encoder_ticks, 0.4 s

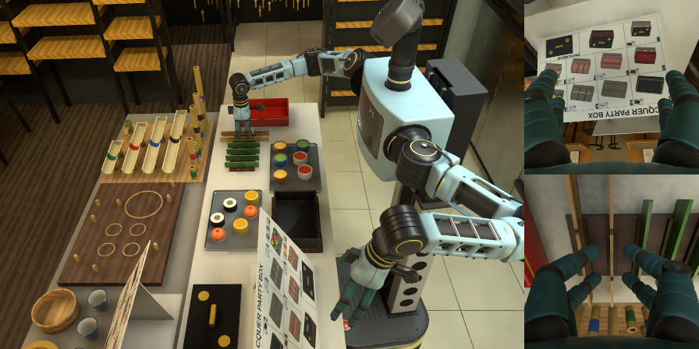R joints 33 65 -40 85 -110 84 109, 461 -448 857, 0 0 -100, 14 99 0, 24, tips 19 -20 131, 19 20 131, -19 20 131, -19 -21 131. L joints 91 124 -69 122 -72 89 71, 299 481 1120, 32 -12 -94, 35 94 0, 112, tips 19 66 131, 19 -66 131, -19 -66 131, -19 66 131. Torso joints 730. Base. Camera 490 948 1898, -5 -73 -68, -99 11 -5
2421,2792,1593,3014,794,2999,3287,24,19,-20,131,19,20,131,-19,20,131,-19,-21,131,3084,3457,1258,3435,1230,3065,2852,112,19,66,131,19,-66,131,-19,-66,131,-19,66,131,730,0,0,2048

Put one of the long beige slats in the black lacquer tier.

2411,2773,1582,2987,780,2974,3278,6,19,-9,131,19,12,131,-19,12,131,-19,-12,131,3083,3456,1258,3435,1230,3065,2852,112,19,66,131,19,-66,131,-19,-66,131,-19,66,131,730,0,0,2048
